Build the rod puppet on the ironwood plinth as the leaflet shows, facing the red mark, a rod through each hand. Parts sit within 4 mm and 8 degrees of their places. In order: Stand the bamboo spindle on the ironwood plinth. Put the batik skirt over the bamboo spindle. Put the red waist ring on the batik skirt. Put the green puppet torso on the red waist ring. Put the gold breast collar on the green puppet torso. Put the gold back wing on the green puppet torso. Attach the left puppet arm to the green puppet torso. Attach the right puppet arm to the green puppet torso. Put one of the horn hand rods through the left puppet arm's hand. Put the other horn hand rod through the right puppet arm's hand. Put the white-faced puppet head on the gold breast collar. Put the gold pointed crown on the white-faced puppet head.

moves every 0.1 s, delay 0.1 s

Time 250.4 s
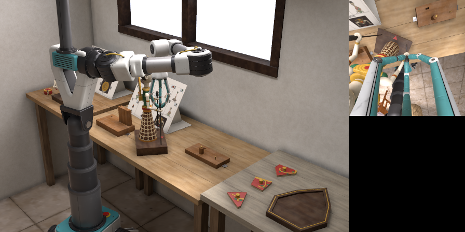C525 R482711736500600500500500400009t500489700i510505701m490505701e524630659

Rt500501499i499500499m501500499
Rt500501500i500500501m500500501
Rt500499500i501500500m499500500
Rt500499500i501500500m499500500
Rt500498500i501501499m499501499
Rt500497500i502501500m498501500
Rt500495500i504503499m495503499
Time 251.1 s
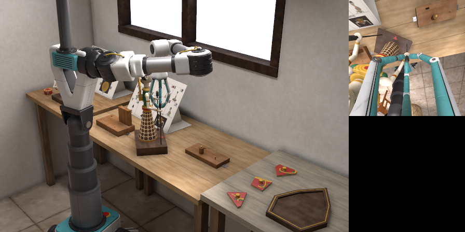C525 R482711736500600500500500400014t500487700i512506701m488506701e524630659

Rt500497499i503502499m497502499
Ri501501499
Rm501500499
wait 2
R498485500
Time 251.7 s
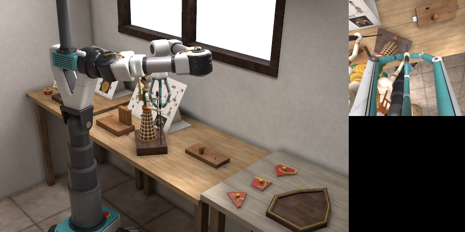C525 R482711736500600500500500400021t500483699i515508700m486508699e524630659

R501472500
R512465505500503500500
R526469510500505500500
R540478518500508500500e498495495
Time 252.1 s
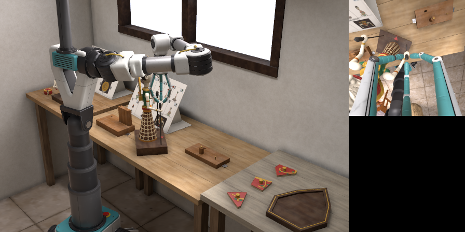C525 R484703737500600500499500400021t500483699i515508700m486508699e524629658

R547487524500511500500
R542493534500514500500
R532496543500516500500
R516498552500517499500
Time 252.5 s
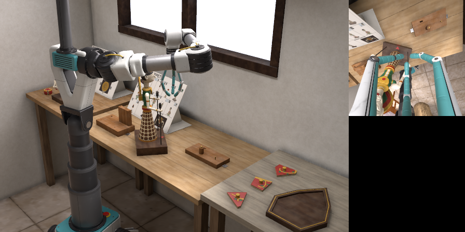C525 R500698748499600500483500401021t500483699i515508700m486508699e524626663

R503499558500518499500
R490499559500519499500e501482558
R481499556501519499500e498483555
R469501544501517499500e496486547
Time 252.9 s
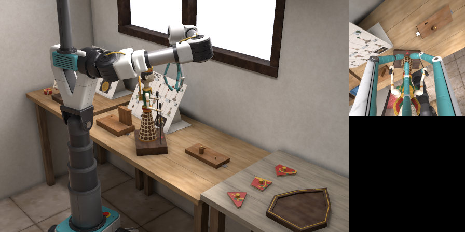C525 R500698765499600499465499406021t500483699i515508700m486508699e525621678

R458503530501514499500e495490539
R452504516501511500500e494492531
R451504507501509500500
R458503502501507500500
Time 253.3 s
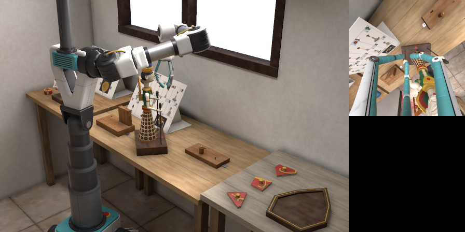C525 R487700775500600500451500413021t500483699i515508700m486508699e523616694

R467502501501505500500
R480501500
hold
hold
